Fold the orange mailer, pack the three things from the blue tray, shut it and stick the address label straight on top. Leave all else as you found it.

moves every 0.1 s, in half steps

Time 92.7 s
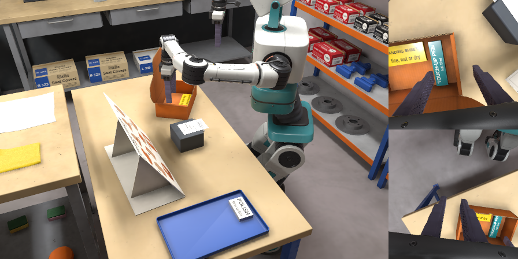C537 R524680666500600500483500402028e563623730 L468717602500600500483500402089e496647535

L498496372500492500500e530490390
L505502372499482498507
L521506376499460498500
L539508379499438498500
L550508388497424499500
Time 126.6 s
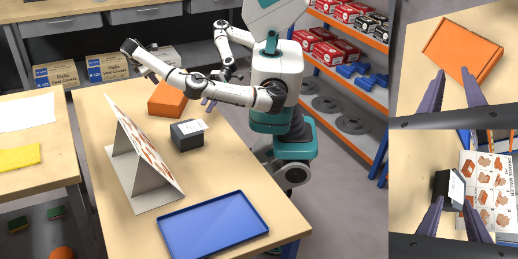C537 R507720583456536418457411484042e530679712 L449699615524582551545538419023e496669548

R497524461486472522500e519662512 L486478465497556547500
R497522467488476519500e522622503 L483476463496560550483
R500514481493486511500e515562499 L483474462497562552500
Re504516501 L485476467497552546500
L492488482498528524500
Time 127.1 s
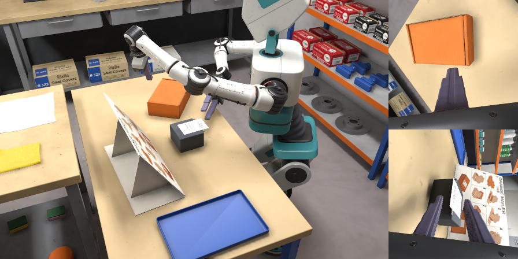C537 R507723578465526410469406485042e533704714 L445692606509591540481541411000e498662545

hold
R498500501 L500502500500500500500
hold
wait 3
R502500499
hold
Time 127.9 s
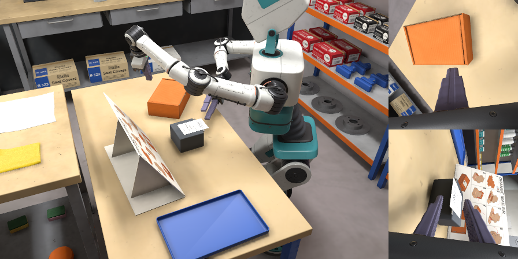C537 R507723578465526410469406485042e533704714 L445693605509591540480541411000e498662544

hold
R499502484e493516486
R495502468e488532470
R492502465e488536464
R490502465e488532466
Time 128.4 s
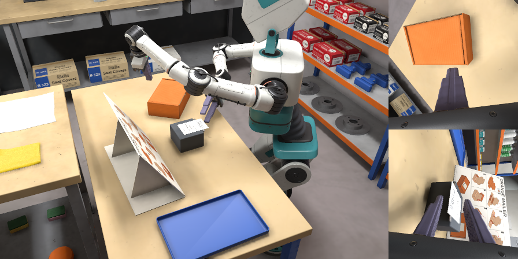C537 R505724571465526410469406485042e531709708 L445693605509591540480541411000e498662544

R488502466e490532463
R487502468e493530467
R492502482e495516480
hold
hold
R500500500500500500460
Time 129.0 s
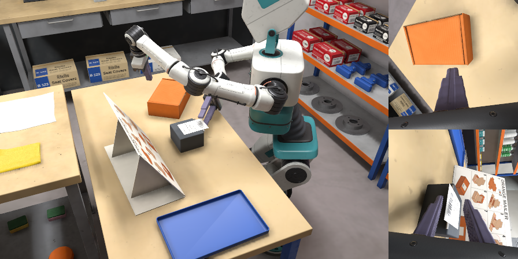C537 R503724566465526410469406485042e529714702 L445693605509591540480541411000e498662544

R500500500500500500460
R500500500500500500460
R502500499500500500466
hold
hold
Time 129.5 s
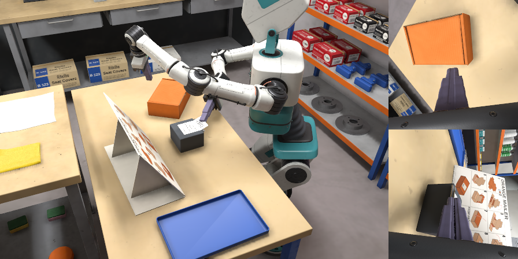C537 R503724566465526410469406485000e529714701 L445693605509591540480541411000e498662544

hold
hold
hold
hold
R497482497e495494498
R492464496e492490494
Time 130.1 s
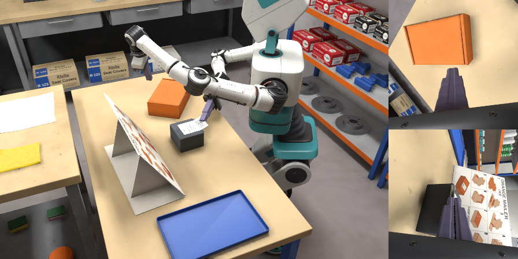C537 R503723566465526410469406485000e529714701 L445693605509591540480541411000e498662544

R485456493
R482458491
R483458493
R484458501498502501500
R483454529498508501500
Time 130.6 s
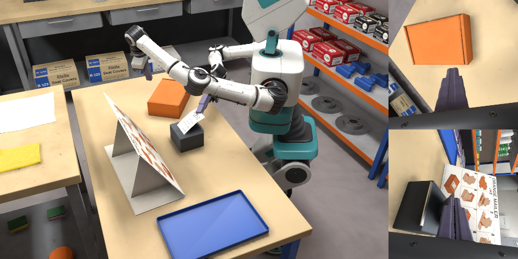C537 R499711564465526410469406486000e525706699 L445693605509591540480541411000e498662544

R479452562499516498500
R469470587499524498500e530484557
R457492602500530500500e543500563
R453502609499532498500e552510565
R454504611499532498500e554506560
